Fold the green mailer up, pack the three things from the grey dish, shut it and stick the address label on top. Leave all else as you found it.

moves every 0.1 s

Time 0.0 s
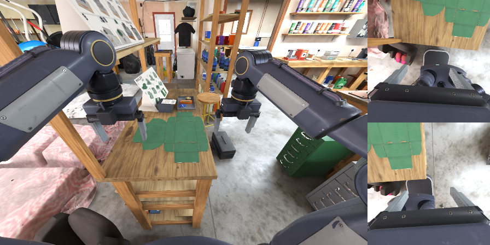C537 R547577338500600500600500505110e577540270 L457567319500600500600500505110e426539254 E497537

R500499499 L500499499
B500498502
B499492508
B499484517
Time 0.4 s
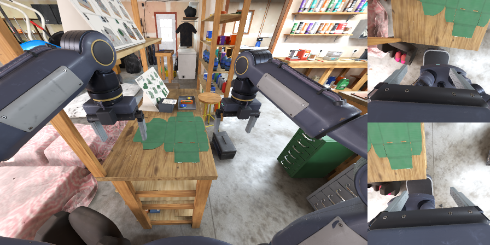C537 R548576338500600500600500505110e577540269 L457567319500600500600500505110e426539255 E498537

B499476526
R502500499 B498468534
B498460542
B498453550
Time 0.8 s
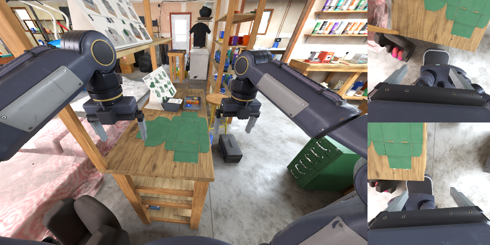C537 R547576338500600500600500505110e576540269 L457567319500600500600500505110e424539256 E497537

B499448555
B499443561
B499438566
B498434571
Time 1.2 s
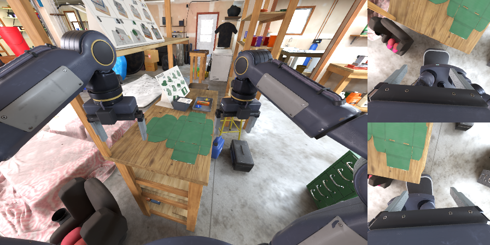C537 R547577339500600500600500505110e575540268 L457567319500600500600500505110e423539257 E497537

B499431574
B499428577
B499427578
L501500499 B499428577
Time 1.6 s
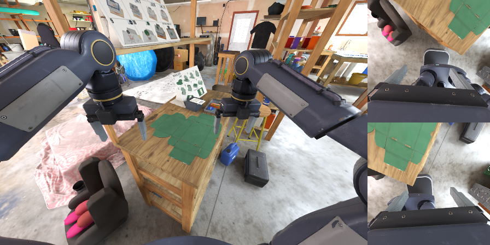C536 R547577339500600500600500505110e574540268 L457567319500600500600500505110e422539257 E497537

B499429575
B499429576
B499434571
B499437567
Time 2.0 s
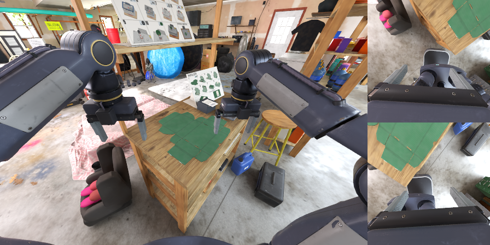C537 R547577339500600500600500505110e575540268 L457567319500600500600500505110e423539256 E497537

B499441563
B498446557
B498453551
B498460543
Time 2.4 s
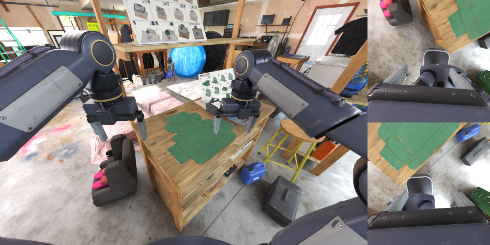C537 R547577339500600500600500505110e575540269 L457567319500600500600500505110e423539256 E497537

B499467535
B499474527
B499481520
B499490511
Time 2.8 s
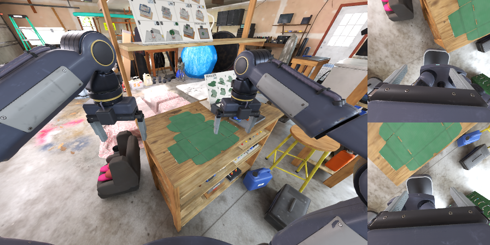C537 R547577339500600500600500505110e576540270 L457567319500600500600500505110e425539254 E497537

B500495505
B500493505
B501485509
B502476515
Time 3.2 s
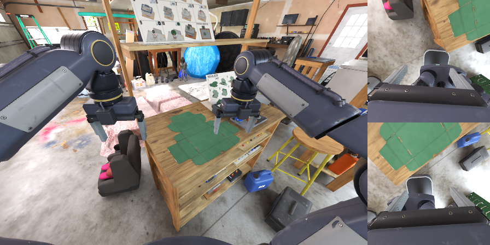C537 R548576339500600500600500505110e577540269 L457567319500600500600500505110e425539254 E498537

B503468520
B503460525
B504453530
B505447534
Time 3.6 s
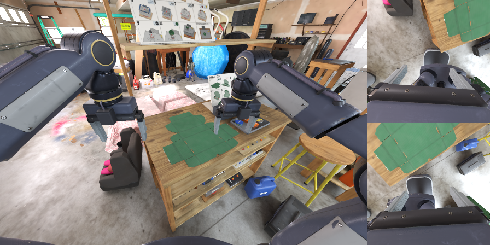C537 R547577339500600500600500505110e575540269 L457567319500600500600500505110e424539255 E497537

B506442536
B507437540
B507434542
B507431544
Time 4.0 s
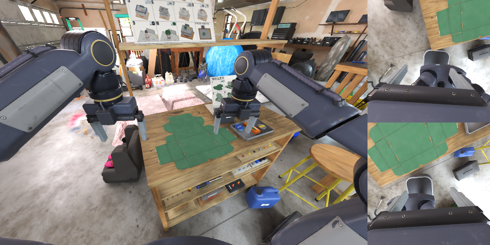C537 R547577339500600500600500505110e574540268 L457567319500600500600500505110e423539255 E497537

B507428546
B507429545
B508428545
B507433543
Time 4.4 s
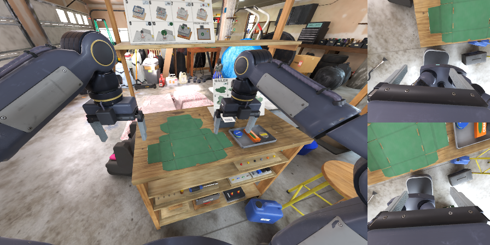C537 R547577339500600500600500505110e574540268 L457567319500600500600500505110e422539255 E497537

B507435542
B506437540
B506442536
B505448533
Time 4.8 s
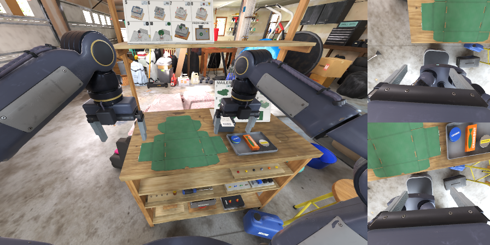C537 R547577339500600500600500505110e574540269 L457567319500600500600500505110e423539255 E497537

B504456528
B503462525
B503470519
B502477514
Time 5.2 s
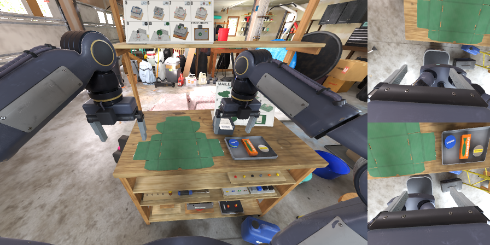C537 R547577339500600500600500505110e576540269 L457567319500600500600500505110e424539254 E497537

B501487508
hold
hold
hold
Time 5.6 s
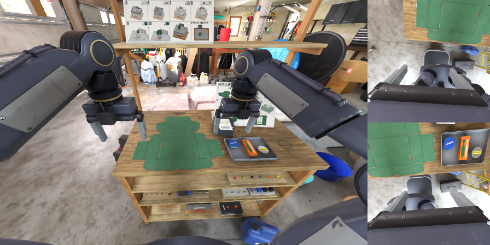C537 R547577338500600500600500505110e578540270 L457567319500600500600500505110e426539254 E497537

hold
hold
R500498499 L500498499
R499493499e500493500 L500493499e500493500
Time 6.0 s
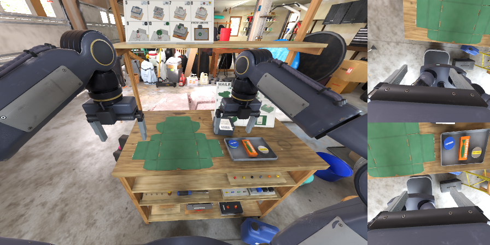C537 R547576338500600500600500505110e577541270 L457567319500600500600500505110e426539254 E497537

R500486499e500486500 L500486499e500486500
R500480498e500481500 L500480499e500481500
R500475498e499480501 L500476498e501480501
R500473499e499479502 L500474499e501479502
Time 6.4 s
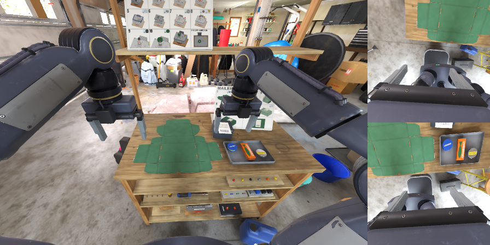C537 R547575338500600500600500505110e577541270 L457566319500600500600500505110e426540254 E497537

R500477499e500480502 L500477499e500479501
R500480499e500480500 L499479499e500479500
R500479499e500479500 L500479499e500479500
R500479499e500479500 L500479498e500479500
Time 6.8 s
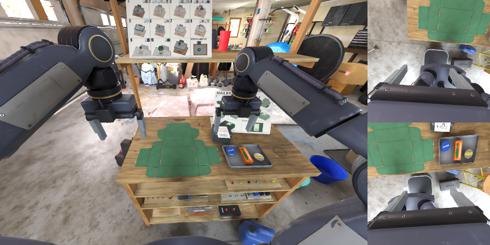C537 R547575338500600500600500505110e577541270 L457565319500600500600500505110e426540255 E497537

R500479499e500479500 L500479499e500479500
R500478499e500479500 L500478499e500479500
R500478499e500479500 L500479499e500479500
R500479499e500479500 L500479498e500479500
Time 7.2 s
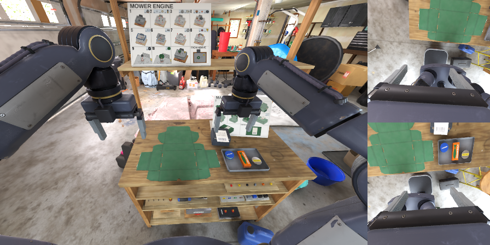C537 R547575338500600500600500505110e577541270 L457565319500600500600500505110e426540255 E497537

R500479499e500479500 L500478498e500479500
R500478499e500479500 L500478499e500479500
R500480498e500479500 L500480499e500479500
R500484498e501479498 L500484499e499479498
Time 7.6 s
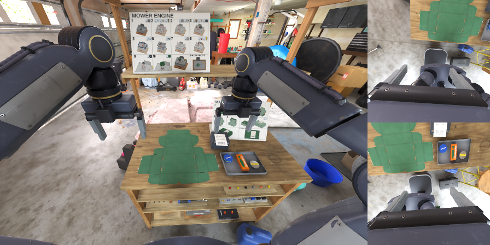C537 R547575338500600500600500505110e577541270 L457566319500600500600500505110e426540254 E497537

R500491499e501485498 L500491499e499486498
hold
hold
hold
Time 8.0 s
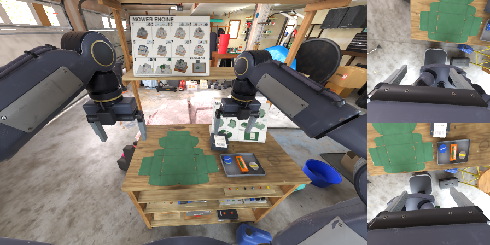C537 R547577339500600500600500505110e577540270 L457567319500600500600500505110e426539254 E497537

L500499498
hold
E496507
E484526
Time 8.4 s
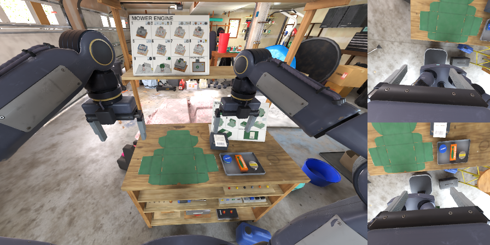C537 R546576339500600500600500506110e577540270 L456567318500600500600500506110e426539253 E497537

E470549
E463561
E470550
hold
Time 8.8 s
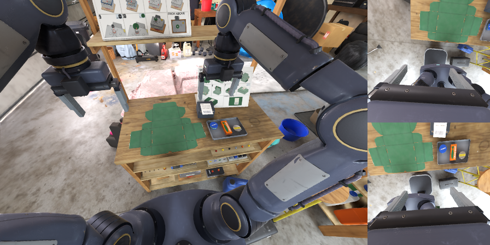C550 R531572346500600500598500519110e571536282 L445563314500600500598500519110e423535245 E489550

hold
hold
hold
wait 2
R500515500500500500460 L503517509500500500460
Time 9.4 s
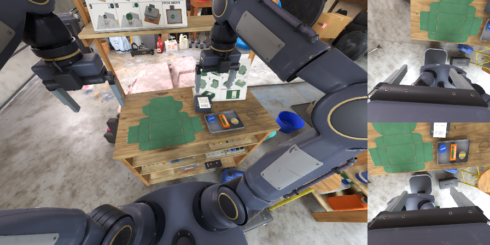C552 R530572347500600500598500520110e570535284 L444562313500600500598500521110e423534244 E488552

R499532502500500500460 L506536520500500500460
R499539504500500500460 L507544525500500500460
R499538504500500500460 L506543524
R499538504500500500460 L506543524501500500461
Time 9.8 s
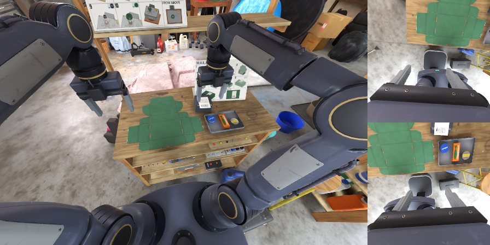C552 R529587349500600499598500520077e571535283 L446579323500600499598500521084e424534250 E488552

R499538503501500500460 L507542523
R499539503501500500460 L507543524
R499537503500500500460 L506542524
R498537504500500501466 L506542524
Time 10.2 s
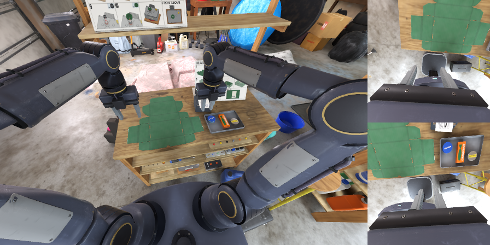C552 R529604351501600500598500520019e571536285 L449598334500600500598500520060e426535259 E488552

R498538504 L506542524
R499538503 L507542524
R499538503 L507543524
R499539504 L506543524
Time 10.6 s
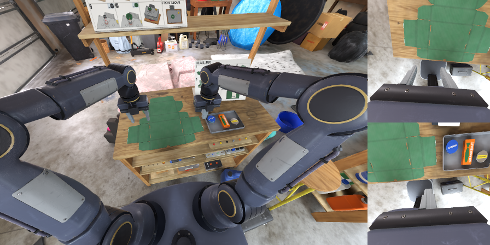C552 R528621352500600499598500520000e569537291 L452617345500600499598500520060e429538273 E488552

R499537504 L506542524
R499537503 L506542524
R498537503 L506542524
R498537504 L506541524
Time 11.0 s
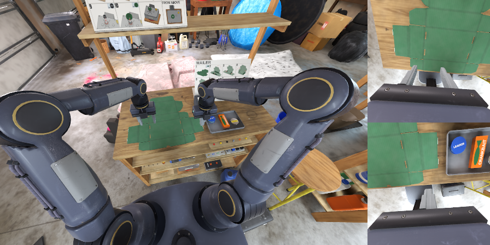C552 R527637354500600500598500520000e567540299 L454635356500600500598500520060e432545288 E488552

R499538504 L507542524
R499538504 L507543524
R498536503 L506540522
R499522501 L503524513
